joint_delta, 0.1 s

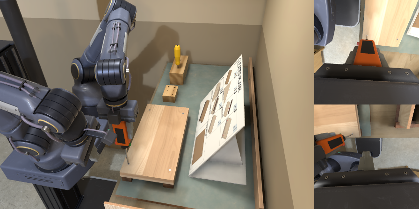R joints -5 -8 -16 105 -4 83 -10, 318 -291 261, 0 31 -95, 0 -95 -31, 0. L joints -33 47 37 81 -35 81 168, 339 -146 209, 0 -1 -100, 100 3 0, 42. Torso joints 523. Base. Camera 617 -713 798, -21 76 -61, 97 23 -6

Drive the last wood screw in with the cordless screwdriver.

R499499501497500504502501 L486480475493528508465490 T498 B500500500
